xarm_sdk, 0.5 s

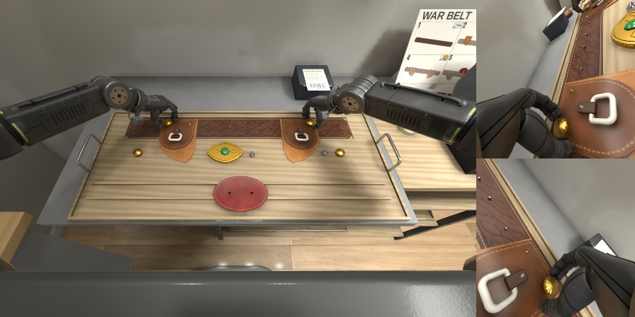R 589 -240 34, -4 -1 -100, 93 36 -4, 38, tips 12 14 105, 20 64 105, 5 64 105, -9 34 53, -18 33 47. L 590 233 34, 4 2 -100, -70 71 -1, 38, tips 12 -14 104, 20 -65 106, 6 -65 105, -8 -34 53, -18 -33 47. Base. Head 0 58. Camera 123 0 551, 53 0 -85, 0 -100 0
right.set_servo_cartesian([588.8, -240.1, 34.4, -177.6, -0.4, 111.4])
right.set_gripper_position(400)
right.move_thumb(12.4, 13.7, 104.7)
right.move_index(19.7, 64.3, 105.2)
right.move_middle(5.1, 64.3, 105.1)
right.move_ring(-8.7, 34.3, 53.1)
right.move_little(-18.5, 33.0, 47.1)
left.set_servo_cartesian([590.2, 232.9, 34.0, -179.4, 2.6, -135.3])
left.set_gripper_position(401)
left.move_thumb(12.0, -14.2, 104.4)
left.move_index(19.9, -64.8, 105.8)
left.move_middle(5.8, -64.9, 105.1)
left.move_ring(-8.0, -33.6, 53.1)
left.move_little(-18.3, -32.9, 46.8)
base.move(0.0, 0.0, 0.0)
head.move(-0.1, 57.9)

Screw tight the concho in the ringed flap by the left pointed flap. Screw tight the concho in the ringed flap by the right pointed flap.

right.set_servo_cartesian([590.2, -240.9, 35.9, -179.3, -1.4, 157.2])
right.set_gripper_position(402)
right.move_thumb(12.5, 13.7, 104.7)
right.move_index(19.6, 64.5, 105.0)
right.move_middle(5.1, 64.4, 105.0)
right.move_ring(-8.7, 34.2, 55.1)
right.move_little(-17.5, 32.9, 49.6)
left.set_servo_cartesian([590.3, 230.8, 35.4, -177.2, 0.0, -89.7])
left.set_gripper_position(407)
left.move_thumb(12.1, -13.4, 104.4)
left.move_index(19.9, -64.9, 105.8)
left.move_middle(5.8, -65.0, 105.1)
left.move_ring(-8.0, -33.6, 55.5)
left.move_little(-17.7, -32.8, 49.7)
